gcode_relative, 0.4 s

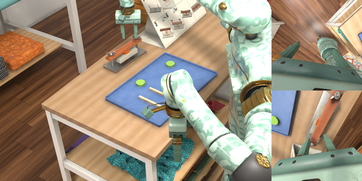R 574 -481 113, 0 1 -100, 100 3 0, 45. L 351 319 220, 0 0 -100, 0 -100 0, 110. Base. Camera 347 1202 1098, 10 -79 -61, -99 -8 -6

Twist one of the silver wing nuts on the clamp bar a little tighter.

T1 G91 G1 X-12.2 Y-16.1 Z-1.0 A-0.2 B-0.5 C16.4 S45.4
